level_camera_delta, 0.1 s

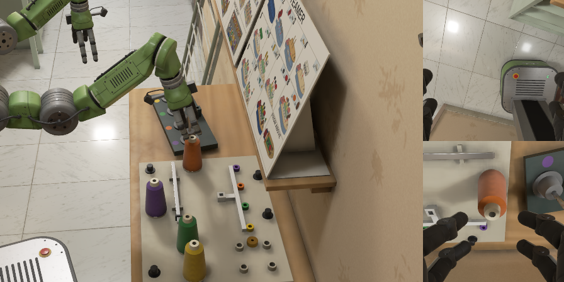R -44 984 1339, 30 95 4, -13 -1 99, 53, tips 18 -35 147, 18 34 147, -18 35 147, -18 -35 147. L -423 1017 1822, 0 100 0, 38 0 -92, 126, tips 18 74 147, 18 -74 147, -18 -74 147, -18 74 147. Base. Camera 1144, 1 61 79, 100 -1 0

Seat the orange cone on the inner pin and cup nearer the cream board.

R503512498500500499501t500500500i500500500m500500500r500500500 L500500500 B500500500
